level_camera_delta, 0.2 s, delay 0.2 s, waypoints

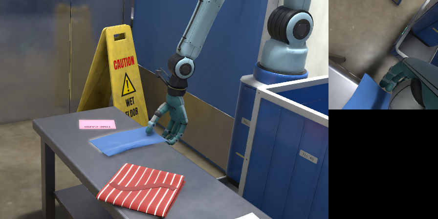R 29 654 1379, -56 73 -39, 59 68 43, 52, tips 18 21 148, 25 91 149, 5 91 149, -15 92 145, -33 94 130. Camera 652, 3 37 93, 100 -9 0

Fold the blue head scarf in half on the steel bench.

R500509502500500500501t500500500i500500500m500500500r500500500l500500500
